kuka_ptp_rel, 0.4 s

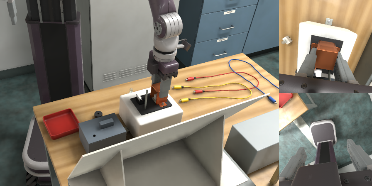R joints -19 11 27 116 0 27 19, 349 -85 291, -1 0 -100, 0 -100 0, 94. L joints 27 59 22 60 -1 39 -94, 503 421 140, 0 1 -100, 92 39 0, 39. Torso joints 906. Camera 1278 253 777, -76 10 -64, 8 99 7

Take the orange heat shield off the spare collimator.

R: PTP_REL {A1 0.02, A2 -0.11, A3 0.03, A4 0.13, A5 0.01, A6 -0.08, A7 -0.03}
L: PTP_REL {A1 0.06, A2 -3.12, A3 -0.06, A4 1.85, A5 0.01, A6 1.29, A7 -0.09}
L: GRIP(35.3)
